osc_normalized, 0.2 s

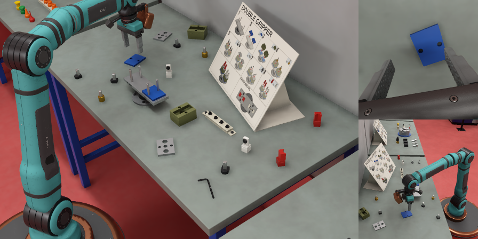R 651 319 82, 0 -1 -100, -17 99 -1, 76. Base. Camera -164 -1333 1119, 41 67 -62, 82 -57 -8

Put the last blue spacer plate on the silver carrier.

[0.017, 0.050, -0.085, 0.000, 0.005, 0.068, -0.38, 0.000, 0.000, 0.000]
